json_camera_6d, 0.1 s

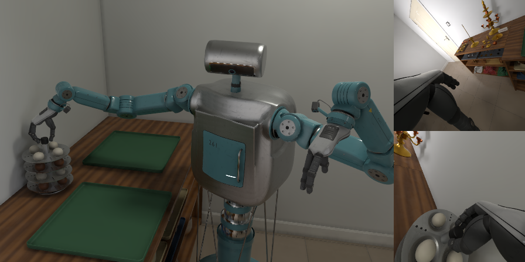R -636 34 1485, -2 92 39, -94 11 -31, 32, tips 15 23 124, 21 71 125, 4 71 125. L 297 116 889, -2 92 38, 65 -28 71, 96, tips 15 12 123, 21 -106 124, 4 -106 125. Base. Camera 841, 2 -92 -38
{"right": {"position": [-0.636, 0.034, 1.485], "rotation": [0.330, 0.374, -0.867, -0.944, 0.111, -0.312], "gripper": 0.032, "thumb": [0.015, 0.023, 0.124], "index": [0.021, 0.071, 0.125], "middle": [0.004, 0.071, 0.125]}, "left": {"position": [0.297, 0.116, 0.889], "rotation": [-0.762, -0.265, 0.591, 0.647, -0.276, 0.711], "gripper": 0.096, "thumb": [0.015, 0.012, 0.123], "index": [0.021, -0.106, 0.124], "middle": [0.004, -0.106, 0.125]}, "base": [0.000, 0.000, 0.000]}

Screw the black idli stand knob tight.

{"right": {"position": [-0.637, 0.033, 1.486], "rotation": [0.713, 0.282, -0.642, -0.701, 0.262, -0.664], "gripper": 0.033, "thumb": [0.015, 0.023, 0.124], "index": [0.021, 0.070, 0.125], "middle": [0.004, 0.071, 0.125]}, "left": {"position": [0.297, 0.116, 0.889], "rotation": [-0.762, -0.264, 0.591, 0.647, -0.276, 0.711], "gripper": 0.096, "thumb": [0.015, 0.012, 0.123], "index": [0.021, -0.106, 0.124], "middle": [0.004, -0.106, 0.125]}, "base": [0.000, 0.000, 0.000]}
